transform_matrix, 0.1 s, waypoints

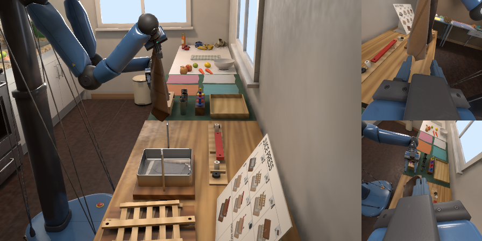R 515 -85 454, 5 85 -53, 88 22 43, 2. L 476 92 241, 12 -96 -24, -99 -13 0, 50. Base. Camera 649 -1468 709, -3 92 -40, 100 2 -3
right matrix: -0.478 0.877 0.047 0.515 0.483 0.218 0.848 -0.085 0.734 0.428 -0.528 0.454; gripper: 0.002
left matrix: 0.030 -0.992 0.124 0.476 -0.243 -0.127 -0.962 0.092 0.970 -0.001 -0.245 0.241; gripper: 0.050
base: 0.000 0.000 0.000

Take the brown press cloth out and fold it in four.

right matrix: -0.470 0.881 0.052 0.515 0.487 0.210 0.848 -0.085 0.736 0.424 -0.528 0.454; gripper: 0.000
left matrix: 0.027 -0.993 0.113 0.476 -0.241 -0.116 -0.964 0.092 0.970 -0.001 -0.242 0.241; gripper: 0.051
